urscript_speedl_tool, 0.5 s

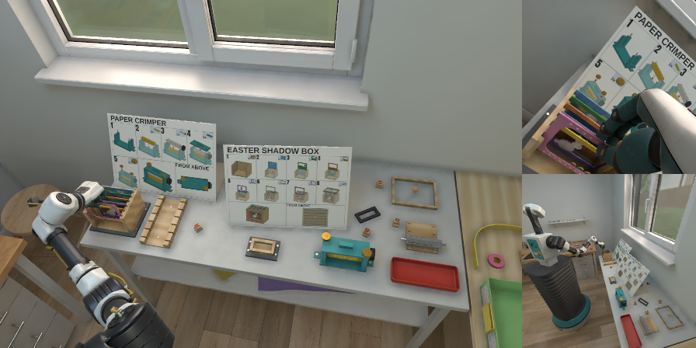R -624 1035 743, 1 99 16, 16 -16 97, 0, tips 15 40 124, 24 53 125, 7 52 126, -11 43 56, -22 42 51. Base. Camera 1202, -6 78 63, 100 7 0

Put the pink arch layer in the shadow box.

speedl(in_tool([-0.001, -0.017, 0.083, -0.20, -0.01, -0.01]), a=5)
rq_move(255)
set_thumb([0.000, 0.000, 0.000])
set_index([0.000, 0.000, 0.000])
set_middle([0.000, 0.000, 0.000])
set_ring([0.000, 0.000, 0.000])
set_little([0.000, 0.000, 0.000])
set_base([0.000, 0.000, 0.000])
